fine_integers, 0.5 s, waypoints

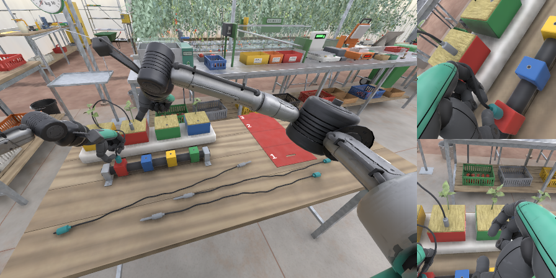R 561 38 1110, 21 45 -87, 92 -40 1, 18, tips 17 24 106, 17 70 108, 6 44 74, -10 40 66, -21 39 59. L 574 166 951, -2 -4 -100, -86 50 0, 3, tips 18 -34 105, 18 -60 107, 6 -43 74, -10 -40 65, -21 -40 59. Base. Head -16 35. Camera 120 -24 1352, 74 -23 -64, -28 -96 2
56063,3764,111040,-23388,-15446,-6293,1765,1704,2423,10639,1695,7006,10761,645,4371,7416,-992,4014,6614,-2113,3907,5943,57387,16630,95074,15508,-26943,351,268,1780,-3414,10503,1849,-6030,10651,629,-4335,7359,-1001,-4046,6525,-2125,-3951,5920,0,0,0,-2833,6121

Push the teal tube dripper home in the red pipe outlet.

56080,3698,111095,-23374,-15393,-6344,1819,1664,2461,10660,1615,7082,10768,646,4372,7427,-999,4104,6509,-2081,3906,5940,57195,16685,94674,15506,-26947,344,30,1769,-3773,10526,1886,-5420,10670,626,-4334,7423,-1002,-4046,6650,-2092,-3955,5921,30,-3,-2,-2830,6118
